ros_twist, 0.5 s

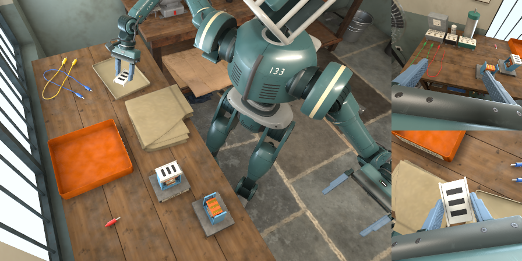R 276 -503 173, 41 10 -91, 23 -97 0, 51. L 355 406 327, 81 -32 -48, -40 -92 -5, 110. Base. Camera 773 222 964, -48 -33 -82, -61 79 4

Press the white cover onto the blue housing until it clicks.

right_twist: {linear: {x: 0.158, y: 0.247, z: -0.003}, angular: {x: -0.01, y: 0.00, z: 0.37}}
right_gripper: {position: 0.042}
left_twist: {linear: {x: 0.000, y: 0.000, z: 0.000}, angular: {x: 0.00, y: 0.00, z: 0.00}}
left_gripper: {position: 0.110}
cmd_vel: {linear: {x: 0.000, y: 0.000}, angular: {z: 0.000}}
